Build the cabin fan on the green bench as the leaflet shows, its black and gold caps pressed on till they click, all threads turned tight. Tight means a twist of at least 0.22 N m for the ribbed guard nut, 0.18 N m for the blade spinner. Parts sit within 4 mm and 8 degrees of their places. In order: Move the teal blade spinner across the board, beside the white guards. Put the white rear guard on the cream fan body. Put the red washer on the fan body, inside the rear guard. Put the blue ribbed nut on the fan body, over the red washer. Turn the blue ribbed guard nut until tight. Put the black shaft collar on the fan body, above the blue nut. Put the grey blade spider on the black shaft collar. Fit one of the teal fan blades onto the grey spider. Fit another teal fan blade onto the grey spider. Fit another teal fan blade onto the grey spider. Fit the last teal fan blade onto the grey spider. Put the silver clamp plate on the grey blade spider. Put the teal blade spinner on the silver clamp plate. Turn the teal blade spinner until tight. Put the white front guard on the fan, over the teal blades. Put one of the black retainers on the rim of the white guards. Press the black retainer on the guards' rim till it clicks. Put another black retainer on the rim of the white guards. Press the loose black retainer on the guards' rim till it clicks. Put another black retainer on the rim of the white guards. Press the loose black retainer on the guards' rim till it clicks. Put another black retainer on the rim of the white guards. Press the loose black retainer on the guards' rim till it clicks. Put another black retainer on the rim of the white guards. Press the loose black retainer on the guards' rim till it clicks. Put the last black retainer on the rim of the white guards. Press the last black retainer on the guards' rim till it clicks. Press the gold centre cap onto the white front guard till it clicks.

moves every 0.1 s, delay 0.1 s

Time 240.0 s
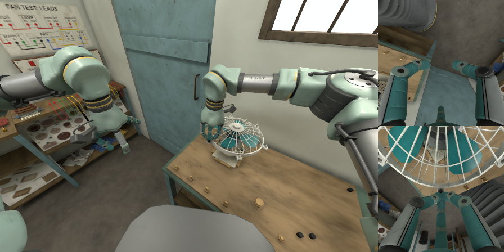C540 R520592347500600500489500401000t500495647i506503647m496504646e580527311 L441578321500600500404500473102t500534646i529483646m405445630e377532296

hold
R502499498
Rt500516490i480489485m519488485
Rt500510494i488493492m512493492
Rt500503498i497497498m504498498
R501499499t500503498m504498498
R503490498500501500500t500500499i499498498m501500499
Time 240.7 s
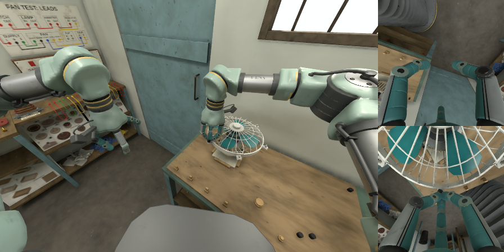C540 R520592347500600500489500401000t500493647i507504647m495504647e581527311 L441578321500600500404500473102t500534646i529483646m405445630e377532296

R506474498500503500500t500489500i508504499m491505500
R515460495500505500500t500478500i518510500m481512500
R528455492500507500500t500475499i521512500m478513500
R544462488500509500500t500483499i516509500
